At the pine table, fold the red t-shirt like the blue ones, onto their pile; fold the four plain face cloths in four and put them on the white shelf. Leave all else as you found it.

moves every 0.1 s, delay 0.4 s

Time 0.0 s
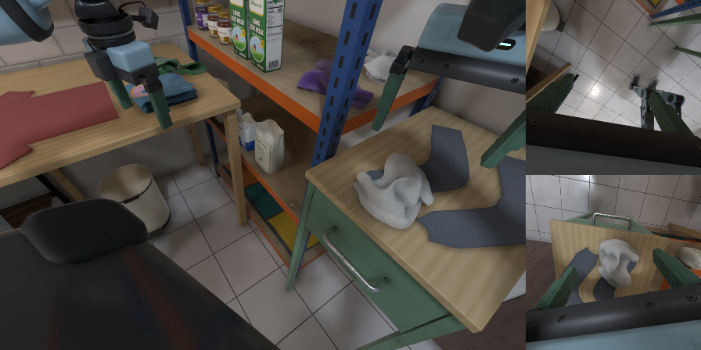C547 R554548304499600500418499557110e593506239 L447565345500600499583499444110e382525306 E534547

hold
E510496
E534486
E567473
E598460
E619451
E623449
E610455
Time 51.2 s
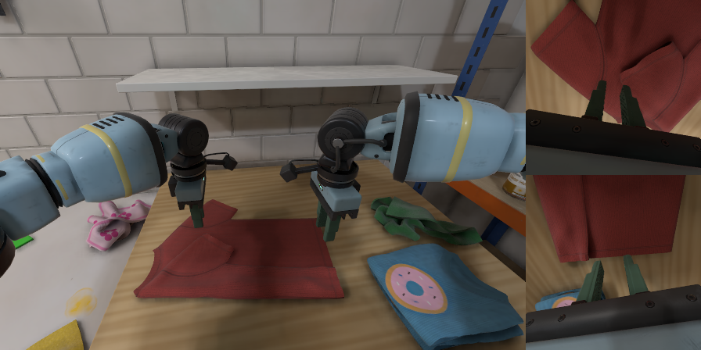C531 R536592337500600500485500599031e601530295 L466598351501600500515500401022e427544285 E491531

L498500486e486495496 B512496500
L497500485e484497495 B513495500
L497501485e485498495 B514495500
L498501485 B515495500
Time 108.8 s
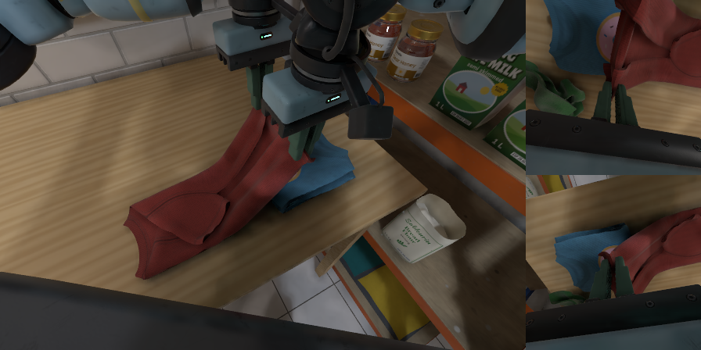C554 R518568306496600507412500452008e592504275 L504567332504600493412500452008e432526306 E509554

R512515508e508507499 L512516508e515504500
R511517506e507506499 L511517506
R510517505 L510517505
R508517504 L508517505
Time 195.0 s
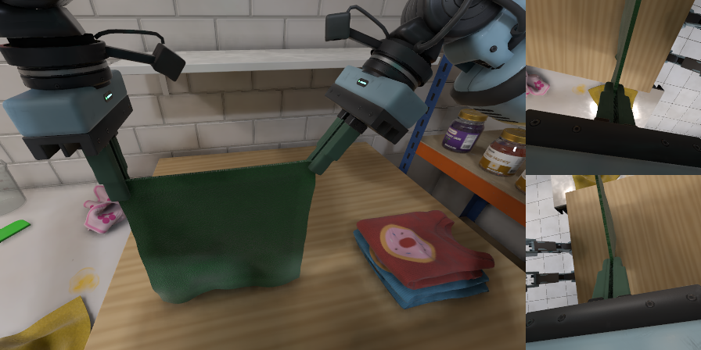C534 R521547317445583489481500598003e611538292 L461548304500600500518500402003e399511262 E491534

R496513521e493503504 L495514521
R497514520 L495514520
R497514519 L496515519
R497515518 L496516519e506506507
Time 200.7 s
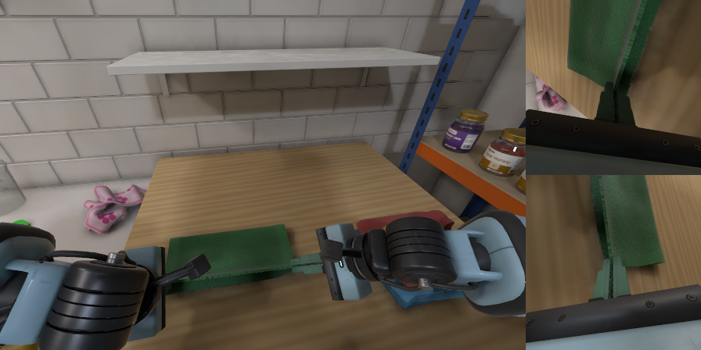C534 R519604318436568536484442580006e629566277 L458604309489581557516558420003e392536267 E491534

R500498502 L500498502
R502497498500502497500 L501496495
R505495494499504494500e499492504 L503495487
R506494492499505492500 L503495483
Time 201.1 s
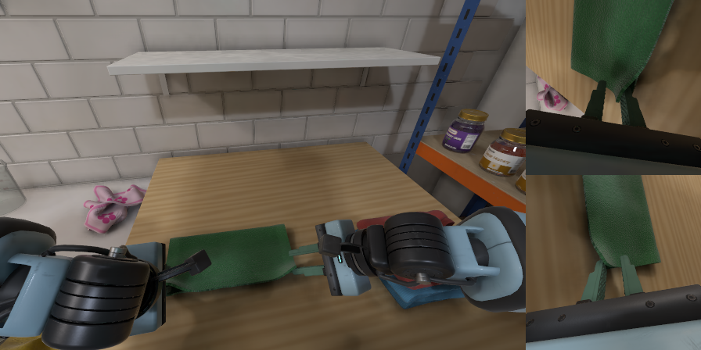C534 R519603320436568536485442580023e628566277 L458603311489581557515558420022e392535267 E491534

R506494492498506491503 L503495484
R504491495495507492500 L501493488498500499500
R502487498493508494500 L500490493497500499500
R501485499492508495500 L499490496497500499500
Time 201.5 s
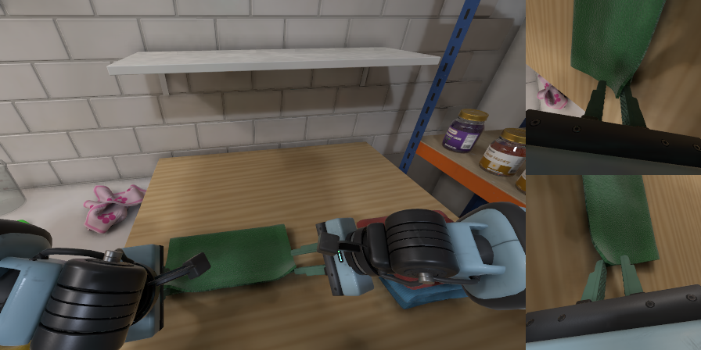C534 R520602318441571538484444581023e628565278 L459602307489581557515558420022e392534267 E491534

R500485499492508496504 L499490496496500499500
R500487499492508496500 L499489496496500499500
R499489499492509495503 L498489496496500500500e496489494
R497492500492510496500 L497490496496500500500e497490494
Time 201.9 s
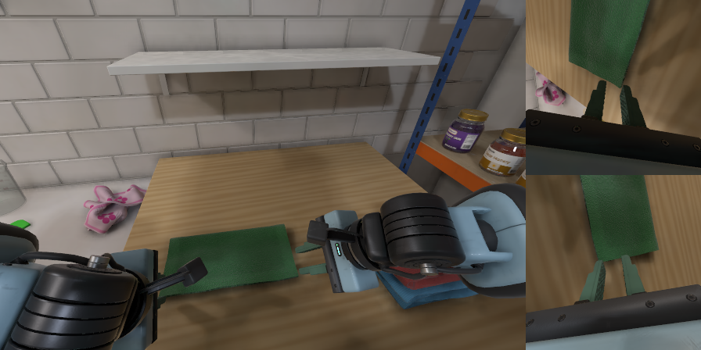C534 R522597316453580538488452587026e624561283 L459598303489583555516556419022e391533266 E491534

R496493500493512498500 L496490497496500499500e495491492
R494494502493513499500 L496490498497500499500e493494492
R492494503493514499505 L495489498497500500503
R489495505493515499500 L494489498497500500500
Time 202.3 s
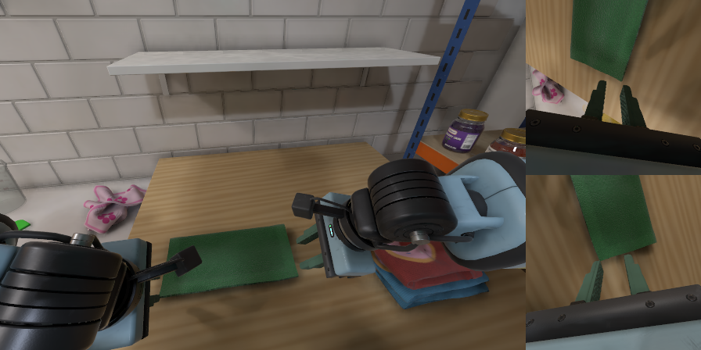C534 R521591316463587533497463593033e618556288 L458594301490586550516551415022e390529264 E491534

R486495506492515499503 L493489499498500499500
R484495507492515499500 L492490498498500499500
R482495508492516499504e474490512 L491489498498500500503
R481495509492517499500e471491512 L491488498497500500500
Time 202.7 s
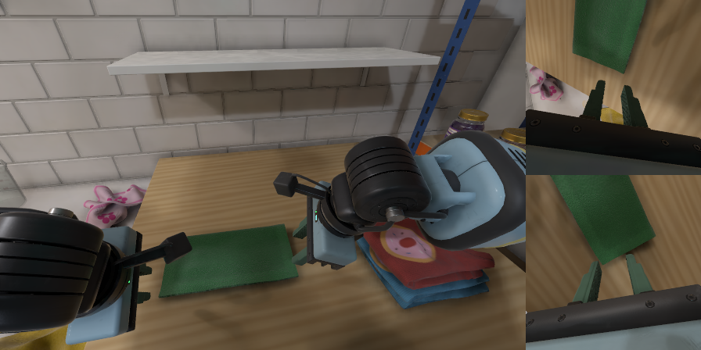C534 R519589317471591530516474595038e611554293 L456589300491589545516546413025e387526261 E491534

R481496509492517499503e469495511 L490489498
R481498507492517499500e471497509 L488490497497499500500
R481497507492517500503e472495507 L488488497497499500504
R483499505492516499500 L488490497497500499500
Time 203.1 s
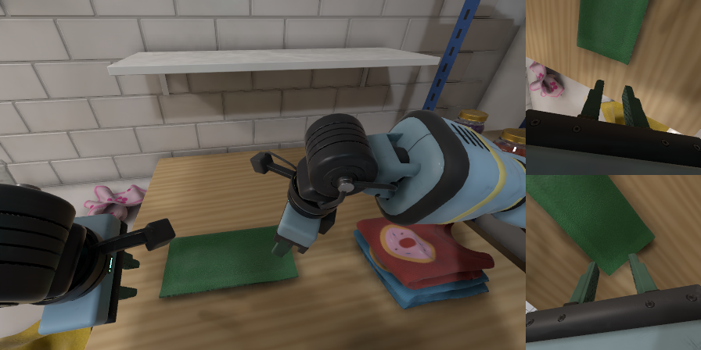C534 R511587320479595524538485591045e599551299 L453584299492590543516543411028e384525256 E491534

R484499504492516499500 L487491497498500499500
R485501503494517499500 L486491497498500500500
R487502503496516498500 L486492497498500500503
R488503503496516498500 L486492497498500500500
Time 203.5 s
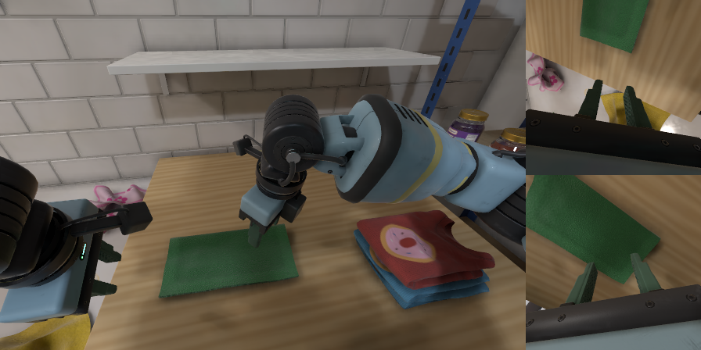C534 R503586323486598516560496580051e587549303 L448579298492592539517539410032e380523251 E491534

R488504502496515498503 L486493497498500500500
R489506501497515498500 L486494497498500499500
R490506501497514499500 L486494497498500499500
R490506501497513499500 L487495497498500500500
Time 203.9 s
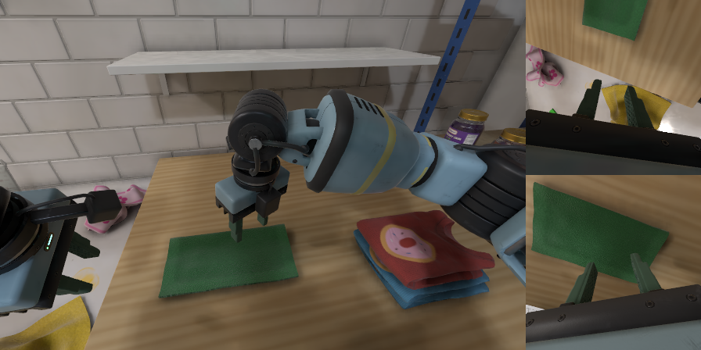C534 R497586325491599510578500563051e576548305 L442575296493593536518536409035e376524246 E491534

R491507501497513498500 L487495498498500500504
R491507500497512498500 L487496498498500500500
R491507500497511499500 L487496497498500500500
R492507500497511499500 L487496497498500500500
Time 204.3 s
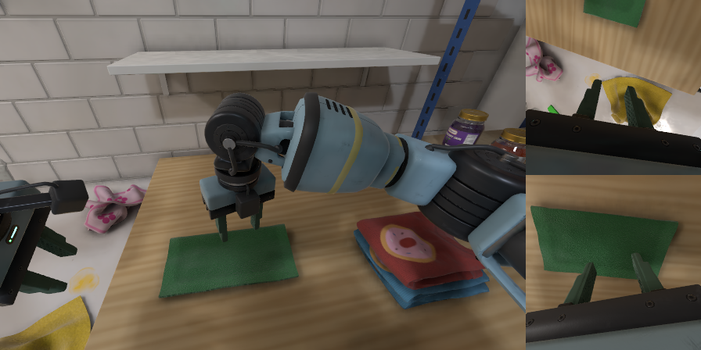C534 R492588325496600506590501544054e569548305 L436573295494594533518533407035e372525240 E491534

R493507500497510499500 L489497498
R496505500499507499500 L493499498
hold
R500500500500500500500
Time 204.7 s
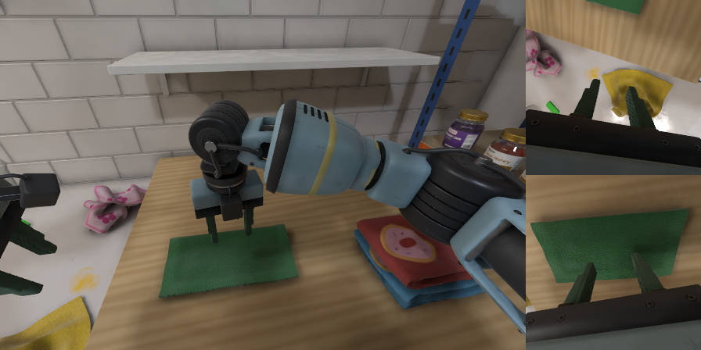C534 R488591325499600502596501527054e563549305 L430571294494595530518531406039e370527236 E491534

hold
R500500500500500500503
R500504500
R500507499
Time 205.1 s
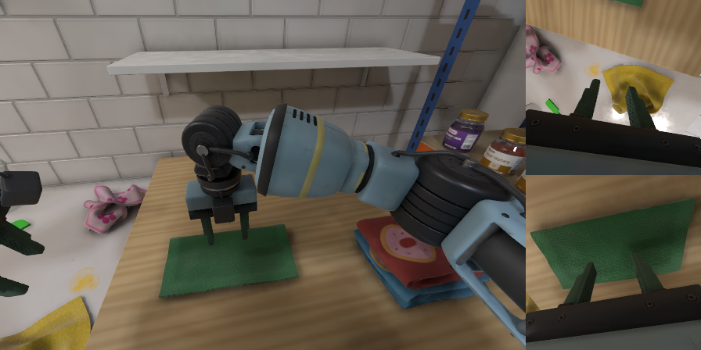C534 R487593325500600500598500518054e560550305 L428570293494595529518530406039e368528233 E491534

R500510498500501500500
R500511498500501500503
R499512499500501500500
R499513499500502500500
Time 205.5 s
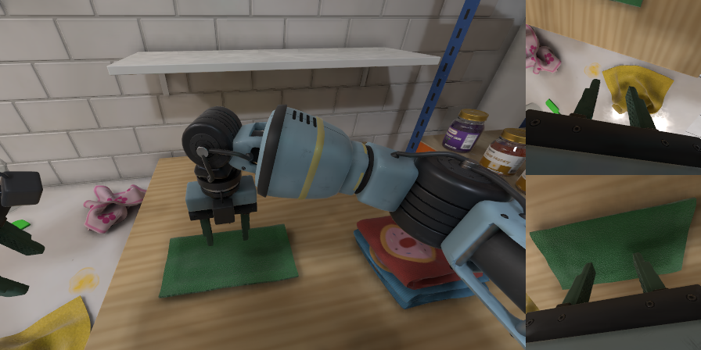C534 R487594325500600500598500519057e560550305 L428570293494595529518530406039e368528233 E491534

R500513499
R500513499500501500500
R500512500
R500512500500501500503
